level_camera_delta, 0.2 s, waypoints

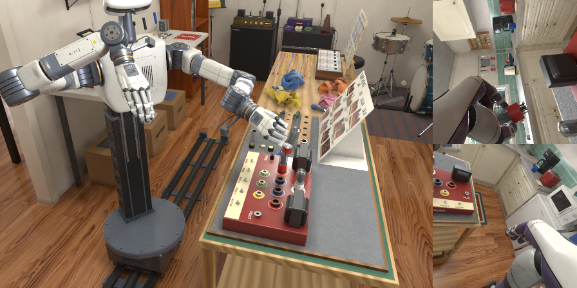R -216 452 948, 0 100 0, 58 0 -82, 96, tips 15 -12 123, 21 106 124, 4 106 125, -13 107 122, -28 104 102. L 225 538 907, 86 51 -11, -1 23 97, 14, tips 15 -27 124, 15 -67 125, 6 -45 62, -10 -43 55, -22 -42 51. Base. Camera 788, 1 51 86, 100 -2 0

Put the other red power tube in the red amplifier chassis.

R500500500 L485521473509511486486t501490497i501510497m500500500r500500500l501500500 B500500501
